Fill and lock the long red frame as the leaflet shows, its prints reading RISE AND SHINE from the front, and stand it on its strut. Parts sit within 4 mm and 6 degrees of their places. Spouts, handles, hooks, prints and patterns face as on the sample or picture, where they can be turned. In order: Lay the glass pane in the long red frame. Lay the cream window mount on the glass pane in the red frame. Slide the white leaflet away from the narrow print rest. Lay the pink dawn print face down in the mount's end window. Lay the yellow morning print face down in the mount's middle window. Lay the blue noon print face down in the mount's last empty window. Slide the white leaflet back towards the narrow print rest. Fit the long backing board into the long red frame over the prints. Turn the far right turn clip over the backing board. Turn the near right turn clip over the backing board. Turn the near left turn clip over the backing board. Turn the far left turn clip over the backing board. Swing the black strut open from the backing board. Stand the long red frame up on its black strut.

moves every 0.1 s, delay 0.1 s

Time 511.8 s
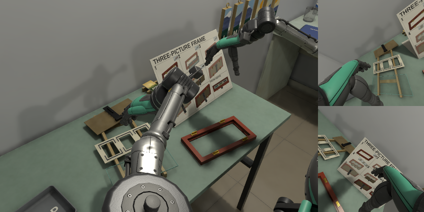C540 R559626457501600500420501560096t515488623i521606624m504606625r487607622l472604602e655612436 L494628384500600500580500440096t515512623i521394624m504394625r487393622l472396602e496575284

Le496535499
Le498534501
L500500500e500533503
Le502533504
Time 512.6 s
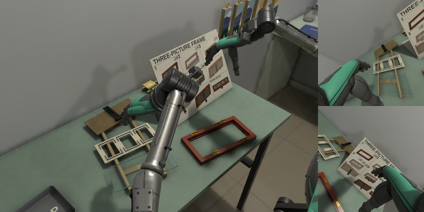C540 R559626457501600500420501560096t515488623i521606624m504606625r487607622l472604602e655612436 L494628384500600500580500440096t515512623i521394624m504394625r487393622l472396602e497605288

L500500499e508525507
Le504512504
hold
hold
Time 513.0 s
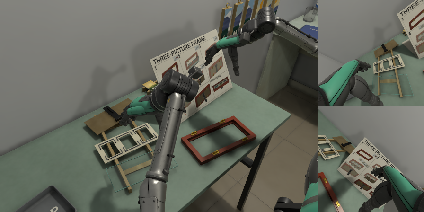C540 R559626457501600500420500560096t515488623i521606624m504606625r487607622l472604602e655612436 L494628384500600500580500440096t515512623i521394624m504394625r487393622l472396602e499611290

hold
B503497501
B508492502
B510490502
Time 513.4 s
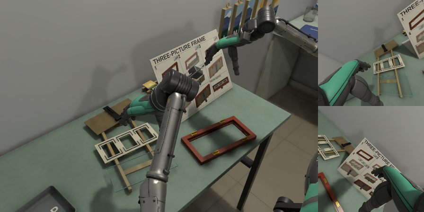C540 R558625458500600500420500560096t515488623i521606624m504606625r487607622l472604602e655612439 L494628384500600501580500440096t515512623i521394624m504394625r487393622l472396602e499611291

hold
hold
B500500500
B501499500
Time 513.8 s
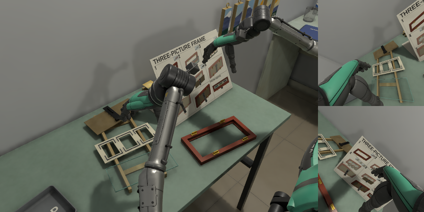C540 R558626462501600500420501560096t515488623i521606624m504606625r487607622l472604602e654612441 L493628388500600500580500440096t515512623i521394624m504394625r487393622l472396602e499611294

B502498501
B504496501
B505495501
B505495500
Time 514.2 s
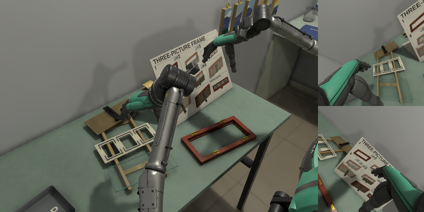C540 R557626464501600500420501560096t515488623i521606624m504606625r487607622l472604602e654612443 L493629390500600500580500440096t515512623i521394624m504394625r487393622l472396602e499611295

B505495501
B505495501
B505495501
B506494501
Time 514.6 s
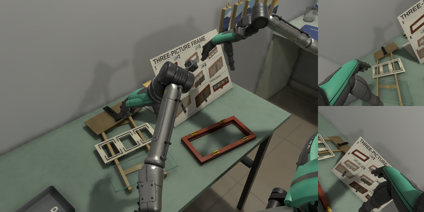C540 R556626466501600500420500560096t515488623i521606624m504606625r487607622l472604602e653612446 L492628392500600500580500441096t515512623i521394624m504394625r487393622l472396602e498611298

B507493502
B508493502
B508493501
B507492501
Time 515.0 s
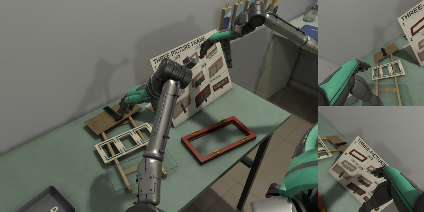C540 R555626471501600500419500559096t515488623i521606624m504606625r487607622l472604602e651612451 L491628396500600500581500441096t515512623i521394624m504394625r487393622l472396602e498611302

B507492502
L501499500 B507492502
B508493501
B507493501
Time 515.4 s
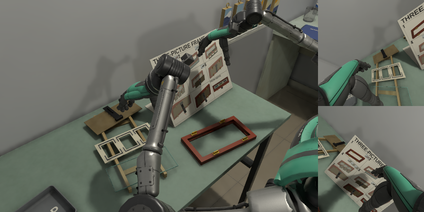C540 R554626475500600500419500559096t515488623i521606624m504606625r487607622l472604602e650612456 L490628400500600500581500441096t515512623i521394624m504394625r487393622l472396602e497611306

B507493502
B507493502
B507494501
B506494501
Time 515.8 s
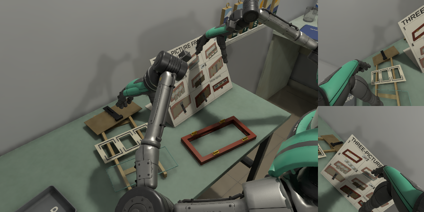C540 R552626479501600500419500558096t515488623i521606624m504606625r487607622l472604602e649612460 L489628404500600500581500442096t515512623i521394624m504394625r487393622l472396602e497611310

B505494501
B505495501
B505496501
B504496501
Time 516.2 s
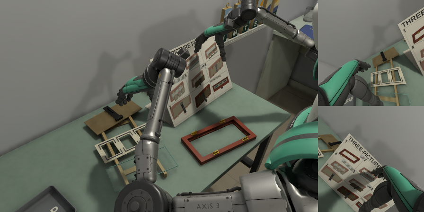C540 R551626482500600500419500558096t515488623i521606624m504606625r487607622l472604602e648612463 L488628407500600500581500442096t515512623i521394624m504394625r487393622l472396602e496611313

B503496501
B502497500
B502498500
hold
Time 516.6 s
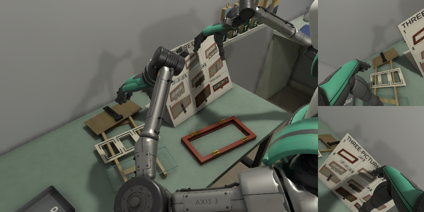C540 R551626484501600500419500558096t515488623i521606624m504606625r487607622l472604602e648612465 L488628408500600500581500442096t515512623i521394624m504394625r487393622l472396602e496611314

hold
hold
B501499500
B502498500
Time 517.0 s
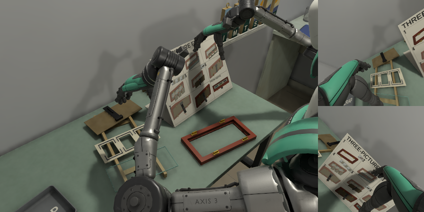C540 R551625483501600500419500558096t515488623i521606624m504606625r487607622l472604602e648612466 L488628408500600500582500442096t515512623i521394624m504394625r487393622l472396602e496611315

B503498501
B503497501
B503497501
B503497501
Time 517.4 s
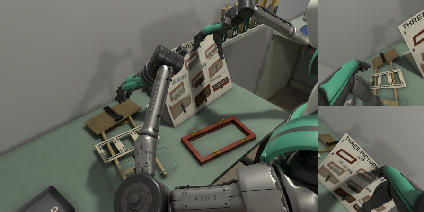C540 R550626485501600500418501558096t515488623i521606624m504606625r487607622l472604602e647612467 L487628410500600500582500442096t515512623i521394624m504394625r487393622l472396602e496611316

B504497500
B504496500
B503496501
B502497501
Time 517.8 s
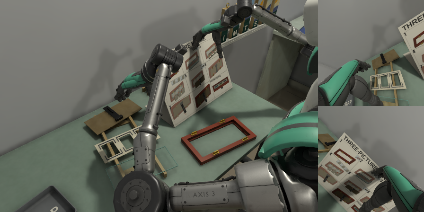C540 R549626487501600500418501558096t515488623i521606624m504606625r487607622l472604602e647612470 L487628412500600500582500442096t515512623i521394624m504394625r487393622l472396602e495611318

B502498500
hold
hold
hold
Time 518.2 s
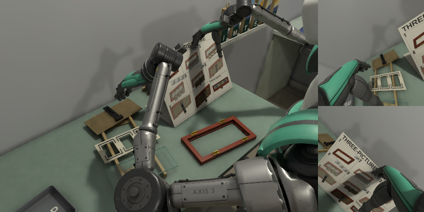C540 R549626488501600500418500558096t515488623i521606624m504606625r488607622l472604602e646612470 L487628412500600500582500442096t515512623i521394624m504394625r487393622l472396602e495611319

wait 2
Lt500501500i500498500
Lt500507497i500492496m500495498r500498499
Lt498514492i500486492m500487492r500491495l500495497
Lt500520488i500481487m500484489r500488492l499491494
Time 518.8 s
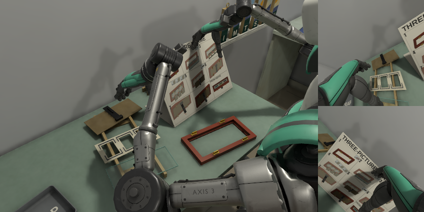C540 R549626488501600500418500558096t515488623i521606624m504606625r488607622l472604602e646612470 L487628412500600500582500442096t515516622i521392623m504391624r487392621l472395602e495611319

Lt500517487i500481485m500485488r500480486l498484486
Lt501511490i500489490r500485489l498484484
Li500494494m500492494r500491492
Lr500496496
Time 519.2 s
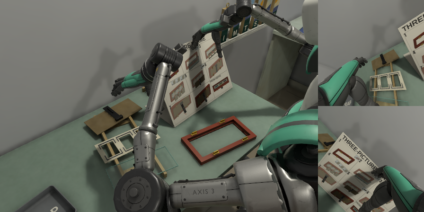C540 R549626488501600500418500558096t515488623i521606624m504606625r488607622l472604602e646612470 L487628412500600500582500442096t515536607i521372609m504374611r487372607l471380590e495611319

Ll499497496
L501504497500502500500t500495505i500508506m500507506r500506506l501507507
L502512493500504500500t500489509i500513510m500512510r500512510l501512511
L504523486500508500500t500488509i500512509m500513509r500513510l501512510
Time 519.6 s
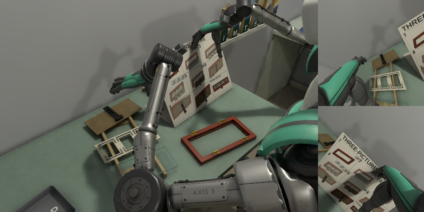C540 R549626488501600500418500558096t515488623i521606624m504606625r488607622l472604602e646612470 L487630412500600500581500441096t515534609i521375611m504374612r487373608l471383592e496612316

L506535478501513501500t500490506i500512508m500513508r500513509l500505504
L507542473501516501500t500494504i500511507m500512507r500512507l500503502
L507546471501517500500t500496502i500506504m500504503r500506503
L507546472501517500500t500496502i500505503m500504503r500504502
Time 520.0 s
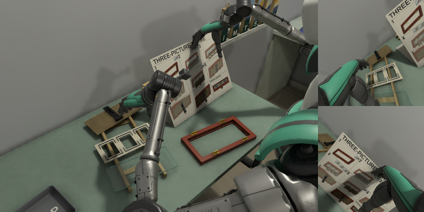C540 R549626488500600500418500558096t515488623i521606624m504606625r488607622l472604602e646612470 L490646402499600501567501426096t515522618i521390622m504390623r487389620l472395601e500617297

L508545473501517500500t500495503r500502501
L507538477500514500500t500495503i500503501m500501500e511493467
L505528483500510500500t500492502i500508503m500504501
L503516490500506500500t500497502i501500500m500501500
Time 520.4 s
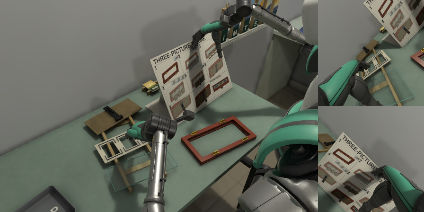C540 R549625488500600500418500558096t515488623i521606624m504606625r488607622l472604602e646612470 L492664391499600502549502413096t515516621i521394624m504392624r487392621l473396602e505616282

Lt500494502i500502501m500502501
Lt500501501i500497499m500499500
hold
hold
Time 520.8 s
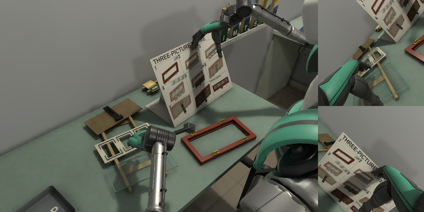C540 R549626488501600500418501558096t515488623i521606624m504606625r488607622l472604602e646612470 L493666389499600502545502411096t515512623i521395625m504393625r487392621l473396602e505615281

L500500500
L500501500
L500506500
L500512500
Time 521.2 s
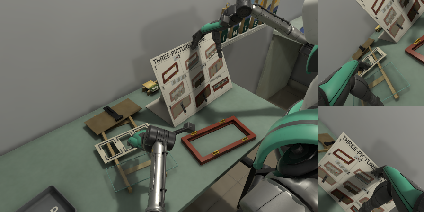C540 R549626488501600500418500558096t515488623i521606624m504606625r488607622l472604602e646612470 L493667389499600502545502411096t515513623i521393624m504393625r487392621l472396602e505616281

L499517499501500500500
L499520499
L500518499
L501514500
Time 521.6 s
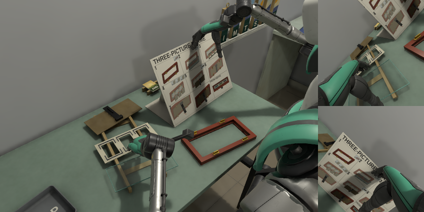C540 R549626488501600500418500558096t515488623i521606624m504606625r488607622l472604602e646612470 L493675389499600503545503411096t515513623i521393624m504393625r487392621l472396602e507618281

L501510500
L500506500
L499503500
hold
